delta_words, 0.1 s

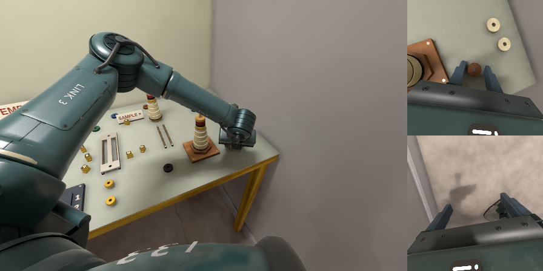R 325 957 -276, -3 98 -19, -83 -13 -54, 110. L 112 438 434, 8 86 50, 99 0 -15, 42. Base. Head 21 42. Camera 1276, 0 67 74, 100 0 0

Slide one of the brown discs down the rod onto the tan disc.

R right 0 L right 0 tipaway 0 close 19 B500500500 E500499
